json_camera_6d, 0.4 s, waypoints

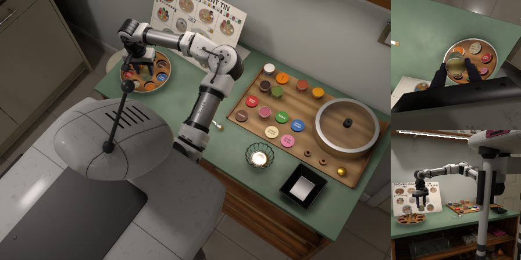R -192 -224 1446, 10 45 89, -98 -12 17, 43. Base. Camera 1312, -9 -44 -89
{"arm": {"position": [-0.192, -0.224, 1.446], "rotation": [-0.178, 0.886, -0.428, -0.979, -0.117, 0.165], "gripper": 0.043}, "base": [0.000, 0.000, 0.000]}

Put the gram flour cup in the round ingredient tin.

{"arm": {"position": [-0.251, -0.215, 1.508], "rotation": [-0.175, 0.887, -0.427, -0.981, -0.119, 0.157], "gripper": 0.031}, "base": [0.000, 0.000, 0.000]}
